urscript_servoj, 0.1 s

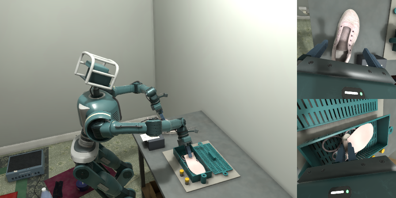R joints 101 24 -121 82 -102 82 49, 564 -232 44, 20 -46 -86, 13 -86 49, 10. L joints 75 37 -68 119 -116 101 73, 455 124 131, 37 0 -93, -1 -100 0, 110. Torso joints 305. Base. Camera 205 -1525 1133, 8 88 -46, 99 -11 -4
servoj([1.7612, 0.4223, -2.1190, 1.4321, -1.7772, 1.4228, 0.8530]) # right
rq_move(232) # right
servoj([1.3028, 0.6522, -1.1837, 2.0727, -2.0316, 1.7655, 1.2678]) # left
rq_move(1) # left
set_torso([0.305])
set_base([0.000, 0.000, 0.0000])

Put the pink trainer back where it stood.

rq_move(196) # right
servoj([1.2533, 0.6665, -1.2172, 2.0593, -2.0907, 1.7073, 1.2431]) # left
